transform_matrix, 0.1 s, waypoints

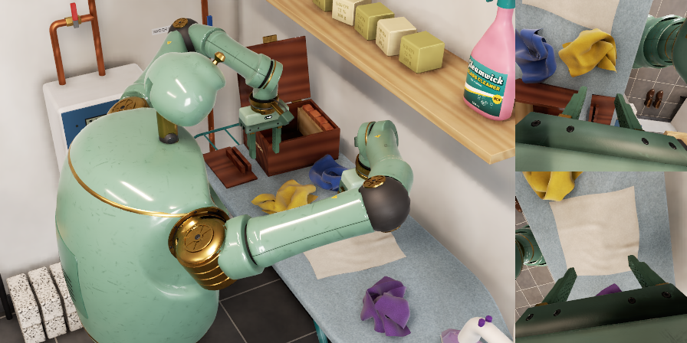R 493 -93 997, -2 16 -99, 100 -1 -2, 94. L 386 186 1021, 0 0 -100, -100 1 0, 51. Base. Camera -233 -1173 2016, 33 75 -58, 91 -41 -1
right matrix: 0.010 1.000 -0.022 0.493 0.987 -0.007 0.161 -0.093 0.161 -0.023 -0.987 0.997; gripper: 0.094
left matrix: -0.014 -1.000 -0.003 0.386 -1.000 0.014 0.003 0.186 -0.003 0.003 -1.000 1.021; gripper: 0.051
base: 0.000 0.000 0.000

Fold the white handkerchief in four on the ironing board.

right matrix: 0.016 0.999 -0.027 0.502 0.988 -0.012 0.154 -0.097 0.154 -0.030 -0.988 0.987; gripper: 0.088
left matrix: 0.003 -1.000 -0.002 0.409 -1.000 -0.003 0.001 0.165 -0.001 0.002 -1.000 1.021
